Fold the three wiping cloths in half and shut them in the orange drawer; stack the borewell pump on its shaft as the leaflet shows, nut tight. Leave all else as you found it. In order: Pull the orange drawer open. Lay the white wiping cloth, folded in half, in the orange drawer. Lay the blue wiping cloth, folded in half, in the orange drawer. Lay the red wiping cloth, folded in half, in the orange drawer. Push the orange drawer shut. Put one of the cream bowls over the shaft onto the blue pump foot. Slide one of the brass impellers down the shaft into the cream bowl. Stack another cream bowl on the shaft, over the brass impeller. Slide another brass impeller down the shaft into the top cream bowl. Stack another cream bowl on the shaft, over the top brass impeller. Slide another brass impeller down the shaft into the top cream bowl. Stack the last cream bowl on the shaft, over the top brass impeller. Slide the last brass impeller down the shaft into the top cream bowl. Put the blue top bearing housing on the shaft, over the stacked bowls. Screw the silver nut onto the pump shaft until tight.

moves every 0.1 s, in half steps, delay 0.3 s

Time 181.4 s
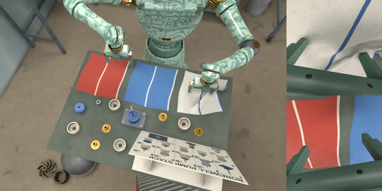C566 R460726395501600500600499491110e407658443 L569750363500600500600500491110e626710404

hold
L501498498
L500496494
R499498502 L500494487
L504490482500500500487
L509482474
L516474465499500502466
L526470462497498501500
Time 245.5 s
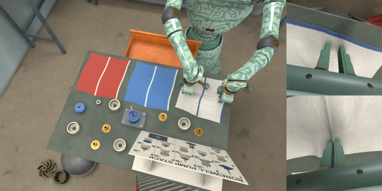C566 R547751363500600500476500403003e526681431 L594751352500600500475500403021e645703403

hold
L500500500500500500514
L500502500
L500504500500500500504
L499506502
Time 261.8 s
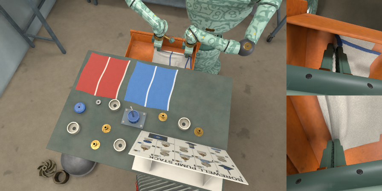C566 R515778455501600500476500403002e468691499 L562779443500600500475500403007e630725417

R502498513e498508516 L504498512
R501500509e499504508 L504500508
R500500506 L502500505
hold
hold
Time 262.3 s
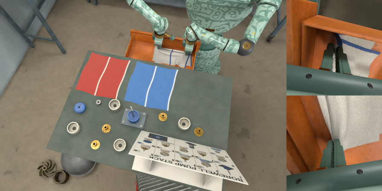C566 R516778459501600500476500403002e468692503 L563778447500600500475500403007e629724417

hold
R498498499499500502510 L502498501500500500510
R498498499499500502506
hold
L500500500498498499491
hold
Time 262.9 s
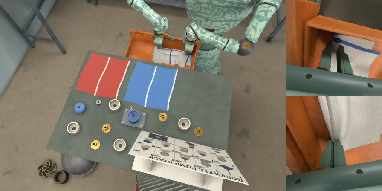C566 R516778459500600500476500403013e468693504 L563778448500600500475500403017e629725417

L500498500500500500500
R502498501500500500516 L500498500500502500516
hold
L500500500500500500500
R500500500
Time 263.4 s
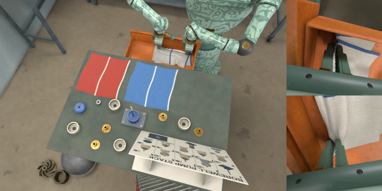C566 R516778459500600500476500403007e468693504 L563778448500600500476500403006e629724417

R500500500500500500507 L500500500500500500507
hold
hold
hold
R500496500 L501496503
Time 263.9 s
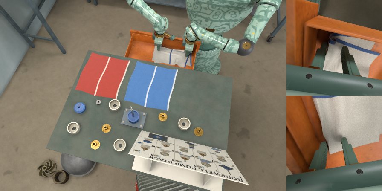C566 R516778459500600500476500403030e468693503 L563779448500600500475500403029e629724417

R500494500 L502492501502500501500
R502488501503500499500 L501488498503500499500
R502482501504500499500 L503482499504500499500
R503476499506500500500 L503476499504500499500
R504472495507500498500 L503470497505500498500
R503468492 L501466492505500498500e501484490
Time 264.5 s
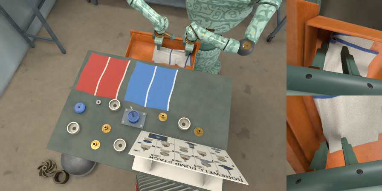C566 R516776459501600501476501403030e468692504 L563777447501600501475501403029e629723416

R502466488503500499500 L503466486
R502464482 L503464480
R500462475499500502500 L500462475
R501462473497500501500 L499462472497500501500
R500462470496500501500 L500460470495498502500
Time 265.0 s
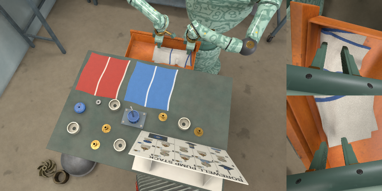C566 R517767456502600505476505403030e468690503 L564768445502600505475505403029e629719414

R500460470495500502500 L502460471496498501500
R500460470 L500460470496500501500
R500462470497498501500 L498460470
R497462471 L497460471497500501500e503476492
R496464475497500501500 L496464475e501480496
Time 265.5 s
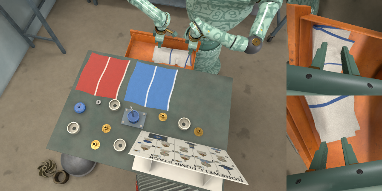C566 R517757448500600502476502403030e468687499 L564757437501600502476502403029e631710409

R497468480 L497468480e499478496
R496476486 L497474484e499482497
R499484491 L497482490
R500488494 L499490496
hold
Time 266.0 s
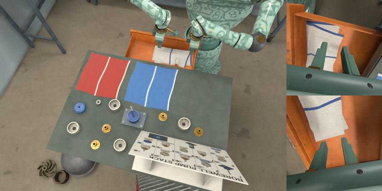C566 R516747441500600500476500403030e469683495 L563748430500600501476501403029e632703407

hold
R499500502
hold
R497498501 L500504500498500499497
R496496499 L496510499
R490494499 L492520497500500500493
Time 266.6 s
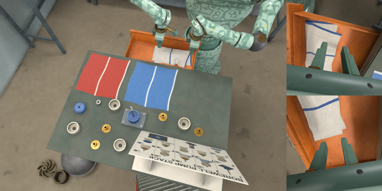C566 R515745440500600500476500403030e469682494 L562746428500600501476501403029e631701407

R482492498 L489532494
R476488496 L486544493500500500490
R471484492 L482554490
R471484492 L482556490499500502497
R473484493 L484556490
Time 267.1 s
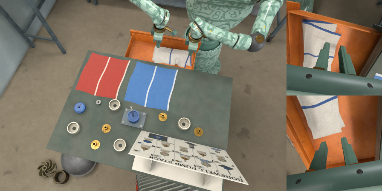C566 R513744440500600500476500403030e468682496 L561751427500600500476500403019e630704408

R477484494 L486554491499500502495e493544521
R479482495 L488552492e495542521
R485482495 L491546495e496534518
R489484494 L495540496
R491486495 L497538497
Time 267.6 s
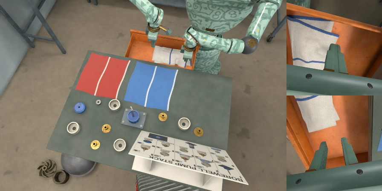C566 R505740438500600500476500403030e468681499 L556766425500600501476501403000e628716413

R492488497 L498532499
R496490499 L498526499
R498494499 L500520500
R500496500 L500514500
L500510500
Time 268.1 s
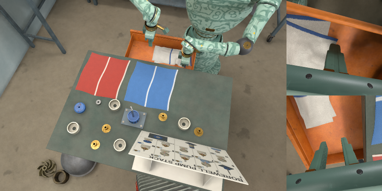C566 R502736436500600500476500403030e468680500 L555778424500600501476501403000e627723417

L500506500
hold
R500500500 L502504501
hold
hold
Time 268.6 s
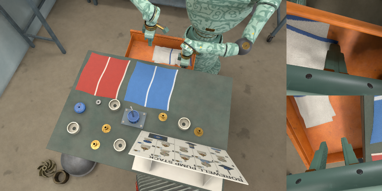C566 R502735436500600500476500403030e468680500 L554781423500600500476500403000e627725419

hold
L504504499
L508504501
L511504500
L513504500
L515502499
L515502499
L515502499
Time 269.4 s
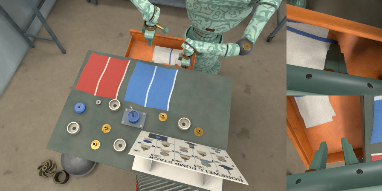C566 R501735436500600500476500403030e468680500 L556781423500600500476500403000e628725418

L515502499
L515502499
L513502500
L511502500
L509502499
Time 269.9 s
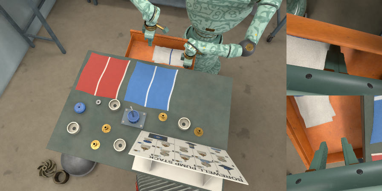C566 R501735436500600500476500403030e468680500 L559781423500600500476500403000e632726416

hold
L504498501
L502492501
L502482501
L501472503
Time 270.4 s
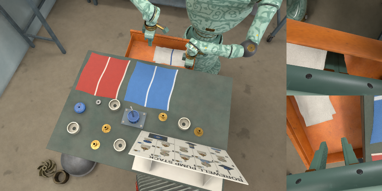C566 R501735436500600500476500403030e468680500 L561781423500600500476500403000e634726416

L499466502
L499460502500500500510
L501456503501500498507
L504452501501500498506
L508448501500500500500
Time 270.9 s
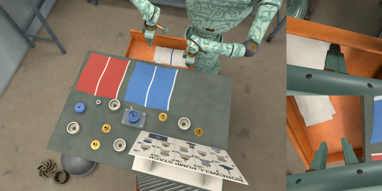C566 R501735436500600500476500403030e468680500 L561775423500600500476500403000e634723414

L511444500500500500510e506468483
L511442500
L511444498500500500506
L511448498
L511458500501500498503
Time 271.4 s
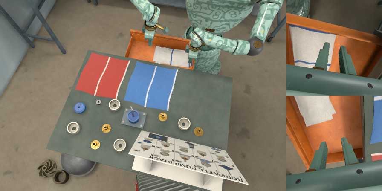C566 R501736436500600500476500403030e468680499 L563761423500600500476500403021e634714409

L506470500
L504480499
hold
L502496501
hold
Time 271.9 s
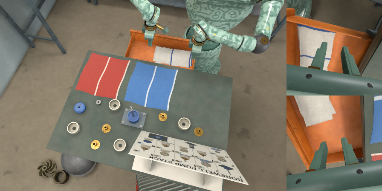C566 R501735436500600500476500403030e468680500 L565749423500600500476500403030e636704406

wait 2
R502498501
R504498499 L502500501 B500499500
R506500500 L504500499 B500497500
R506500500 L507500498 B500496500
R506500500 L509498499 B500496500
R511498500 L511498500 B500496500
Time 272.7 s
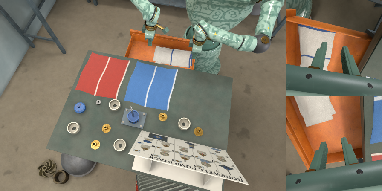C566 R502735436500600500476500403030e468680499 L566749422500600500476500403030e636703405

R513498498 L513498498 B500495500
R514500496 L514500496 B500493500
R514500496 L516500497 B500492500
R516500497 L518500498e516508497 B500491500
R520498498 L518498498 B500491500
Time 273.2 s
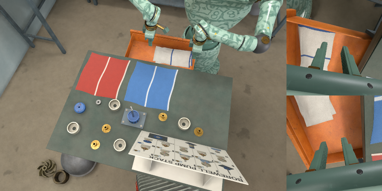C566 R502735436500600500476500403030e466680498 L566749422500600500476500403030e636702405

R520498497 L520498497 B500490500
R521498495e504488482 L523498495 B500489500
R523500495 L523500495 B500489500
R525500496 L523500495 B500488500
R527498497 L525498496 B500487500
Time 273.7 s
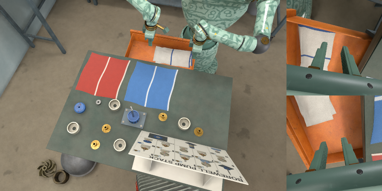C566 R502735436500600500476500403030e462679495 L566749422500600500476500403030e636703405

R525498496 L525498494 B501487500
R527500495 L527498495 B501486499
R530500494 L530500494 B500485500
R529500495 L529500495 B500485500
R531498496 L531498496 B500485500
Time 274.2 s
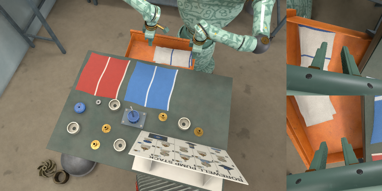C566 R502735436500600500476500403030e457677491 L566749422500600500476500403030e636703405

R532498494 L532500492 B500485500
R532500494 L532500492e532508501 B500484500
R532500494 L532498494 B500484500
R532498494 L532498494 B500483500
R532498492 L532500494 B500483499
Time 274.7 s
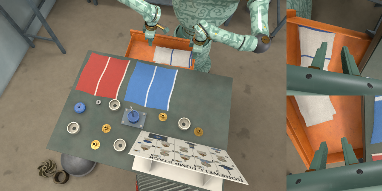C566 R502735436500600500476500403030e451676486 L566749422500600500476500403030e636703406

R532500492 L534500493 B500483500
R534500493 L534500493 B500483500
R536498494 L534500493 B500483500
R532498494 L532498494 B500483500
R534500493 L534498493 B500483500
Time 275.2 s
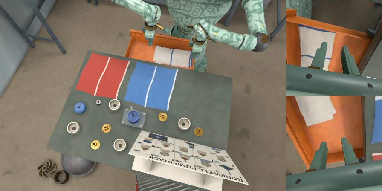C566 R502736436500600500476500403030e446675480 L566749422500600500476500403030e637704408

R534500495 L534498493 B501483500
R534498493 L534500493e535508508 B501483500
R532498492 L532500494 B500483500
R532500494 L532500494 B500484499
R531500496 L532498494500500500500 B500484499
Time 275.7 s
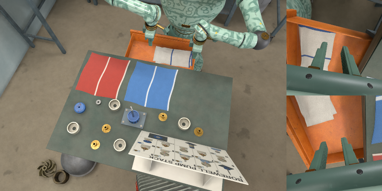C566 R502735436500600500476500403030e441674473 L566749422500600500476500403030e637703412

R530500494 L532498492 B500484500
R530498494 L530498494 B500485500
R530498494 L529500495 B500485500
R529498495 L529500495 B500486500
R527500497 L525498494 B500486500
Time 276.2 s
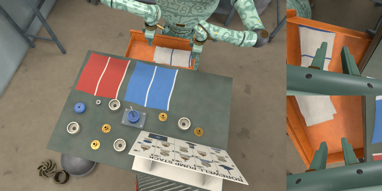C566 R502736436500600500476500403030e438674468 L566749422500600500476500403030e638704416

R525500494 L525498494 B500487500
R523498495 L525500496 B500487500
R525498496 L525500496 B500488500
R523500495 L523500495 B500489500
R522500497 L521500495 B500489500
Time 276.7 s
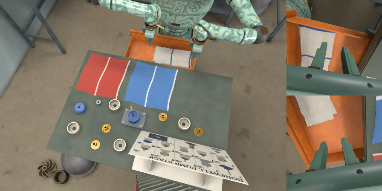C566 R502736436500600500476500403030e436674464 L566749422500600500475500403030e638704421

R520498498 L518498496e518506510 B500490500
R518498498 L518498498 B500491500
R516500497 L515500499 B500492500
R514500496 L514498496 B500493500
R511498498 L513498498 B501493500
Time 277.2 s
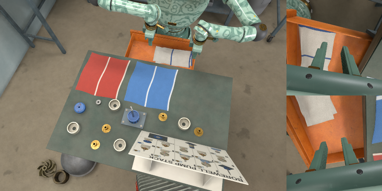C566 R502735436500600500476500403030e435674461 L566749422500600500475500403030e638704426

R511498498 L511500498 B501494500
R509500499 L510500497 B500495500
R508500501 L509500499 B500496500
R506498500 L506498502 B500497500
R504498499
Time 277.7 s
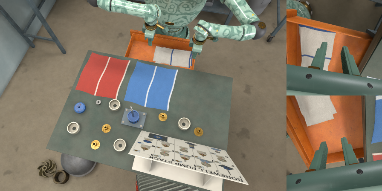C566 R502735436500600500476500403030e435674460 L566749422500600500475500403030e637704428

L502500501 B500499500
hold
L502498501
hold
hold
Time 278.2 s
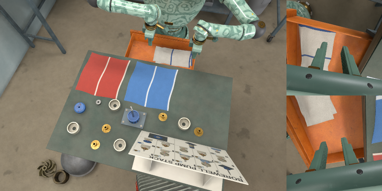C566 R502735436500600500476500403030e434674459 L566749422500600500475500403030e637704429

hold
R496498494500500500503 L493494495500500500503
R493496485500500500509 L485488488500500500509
R487496472 L474480478
R480496461500500500509 L464474470500500500509
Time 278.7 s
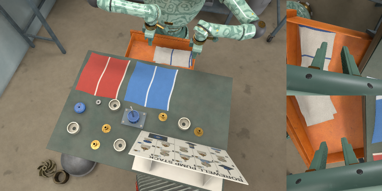C566 R502735436500600500476500403031e434674459 L566749422500600500475500403030e637704430

R476494449 L452468462
R472492441500500500508 L444462455499500502507
R469492438 L443462450
R471494437498500499504 L446466449497498501504
R473498438 L447474445
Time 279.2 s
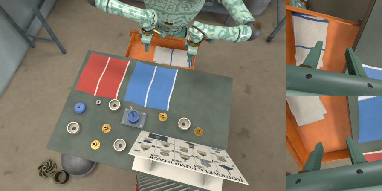C566 R496734425500600500476500403056e434673460 L556742414501600500475501403055e629700424

R473502438 L449484440e438500484
R472506435 L452496432
R476508436 L454504431
R476510436 L455508429
R476512436 L456510427
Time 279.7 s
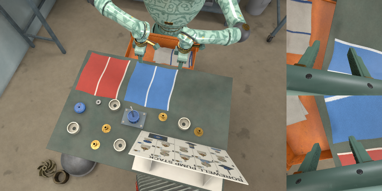C566 R488734407500600500476500403060e437673458 L541735398500600500476501403059e611696417

R477514439 L459512430
R480516442498500499500 L461516435
R483522452 L468520446
R486526461 L479524459
R491524471 L487526472
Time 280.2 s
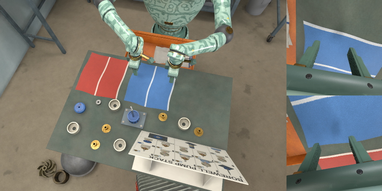C566 R481737390500600500476500403060e445675453 L529738379500600501476501403059e592697416

R496522482 L493524483
R497518490 L497518490
R498512495500500500500 L498512495497500501500
L499506497
hold
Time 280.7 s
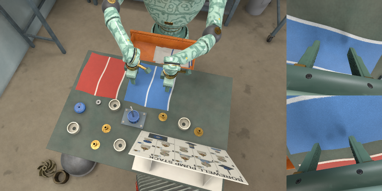C566 R477744382500600500476500403060e453681449 L524745371500600501476501403059e578699418

hold
hold
R499504502 L502502501
R499510502 L502508501
R499516502 L501516503
R499518504 L501520503
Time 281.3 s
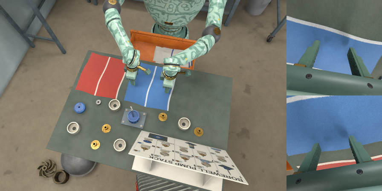C566 R477745381500600500476500403060e454682449 L524746370500600500476500403059e578699418

R499518504 L502518501
R499516502 L502516501
R499512502 L501512503
R501508503 L501508503
R501504503 L502504501
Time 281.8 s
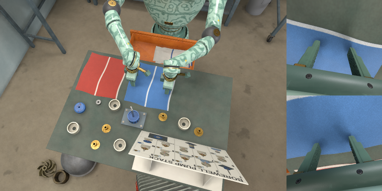C566 R477750381500600500476500403060e453685449 L524750370500600500476500403059e578702418

R501504503 L502506501
hold
hold
R499504502500500500494 L500506500500500500496
hold
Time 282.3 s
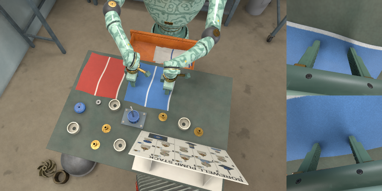C566 R477752381500600500476500403060e453686449 L525752370500600500476500403058e578703419

hold
R500504500 L500506500500500500497
R500504500501500498494 L500506500500500500492
hold
R500504500502500501497
hold
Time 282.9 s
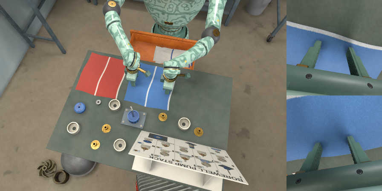C566 R477752382500600499476499403055e453686449 L525752370500600501476501403054e578703419

R502504501500500500495 L501506498500500500493
hold
hold
hold
R499504502501500498494 L500506500499500502493
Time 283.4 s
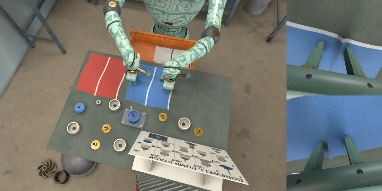C566 R477752381500600499476499403043e453686449 L525752370500600501476501403043e578703419

hold
R500504500502500501497
hold
R500504500500500500495 L502506501498500499494
hold
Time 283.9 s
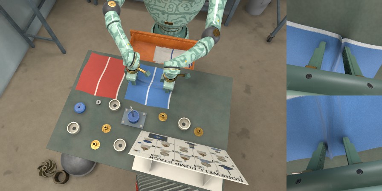C566 R477752382500600499476499403037e453686449 L525752370500600500476500403036e578703419

L501506498500500500497
hold
R499504502501500498494 L501506498500500500495
hold
R500504500502500501497
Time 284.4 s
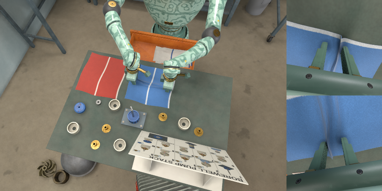C566 R477752382500600499476499403031e453686449 L525752370500600500476500403029e578703419

hold
R500504500500500500496 L501506498500500500493
hold
R499504502500500500497
hold
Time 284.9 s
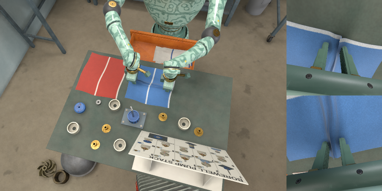C566 R477752382500600500476500403023e453686449 L525752370500600500476500403025e578703419

R500504500502500501495 L500506500500500500493
hold
hold
hold
R500504500501500498496 L500506500500500500495
